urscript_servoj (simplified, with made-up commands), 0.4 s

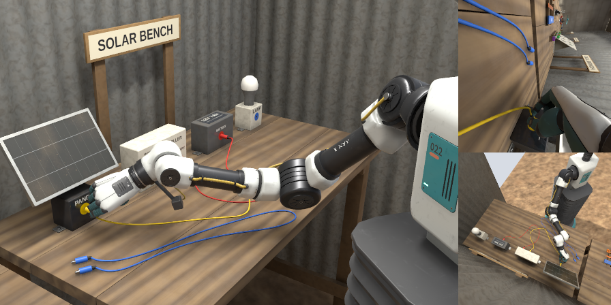R joints 24 34 81 32 -46 -62, 610 -514 898, 48 -59 -65, 77 64 0, 0, tips 16 39 124, 17 55 125, 6 45 63, -10 42 56, -22 42 51. Torso joints 339. Base. Camera 624 611 1539, -27 -87 -40, -96 29 2
servoj([0.4237, 0.5964, 1.4127, 0.5575, -0.7974, -1.0897])
rq_move(255)
set_thumb([0.016, 0.039, 0.124])
set_index([0.017, 0.055, 0.125])
set_middle([0.006, 0.045, 0.063])
set_ring([-0.010, 0.042, 0.056])
set_little([-0.022, 0.042, 0.051])
set_torso([0.339])
set_base([0.000, 0.000, 0.0000])

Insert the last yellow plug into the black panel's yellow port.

servoj([0.4792, 0.6037, 1.3312, 0.6029, -0.7801, -1.1569])
set_thumb([0.020, 0.073, 0.106])
set_index([0.023, 0.024, 0.107])
set_little([-0.022, 0.042, 0.050])
set_base([0.000, 0.000, 0.0001])
